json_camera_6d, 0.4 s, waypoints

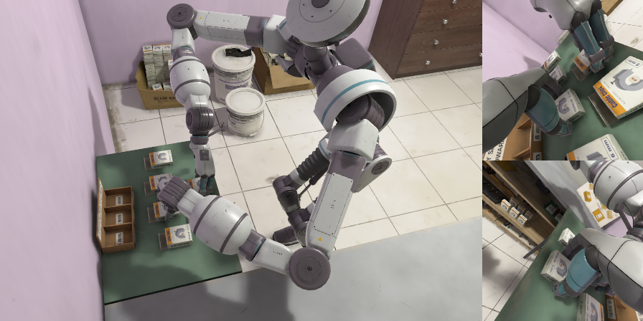R -152 90 1541, -26 69 68, 27 72 -63, 65, tips 21 14 153, 30 100 155, 6 100 154. L -267 169 1466, -27 69 67, 26 72 -64, 65, tips 21 -15 153, 30 -100 155, 6 -100 155. Base. Camera 2036, 3 -67 -74
{"right": {"position": [-0.152, 0.090, 1.541], "rotation": [0.928, -0.020, 0.373, 0.270, 0.724, -0.634], "gripper": 0.065, "thumb": [0.021, 0.014, 0.153], "index": [0.030, 0.100, 0.155], "middle": [0.006, 0.100, 0.154]}, "left": {"position": [-0.267, 0.169, 1.466], "rotation": [0.928, 0.003, 0.373, 0.256, 0.723, -0.642], "gripper": 0.065, "thumb": [0.021, -0.015, 0.153], "index": [0.030, -0.100, 0.155], "middle": [0.006, -0.100, 0.155]}, "base": [0.000, 0.000, 0.000]}

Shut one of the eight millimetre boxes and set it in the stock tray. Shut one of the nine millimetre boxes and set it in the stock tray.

{"right": {"position": [-0.152, 0.090, 1.541], "rotation": [0.928, -0.020, 0.373, 0.270, 0.724, -0.634], "gripper": 0.047, "thumb": [0.022, 0.029, 0.152], "index": [0.030, 0.090, 0.154], "middle": [0.006, 0.094, 0.154]}, "left": {"position": [-0.269, 0.154, 1.449], "rotation": [0.928, 0.003, 0.373, 0.256, 0.723, -0.642], "gripper": 0.047, "thumb": [0.023, -0.030, 0.152], "index": [0.030, -0.091, 0.154], "middle": [0.006, -0.094, 0.154]}, "base": [0.000, 0.000, 0.000]}
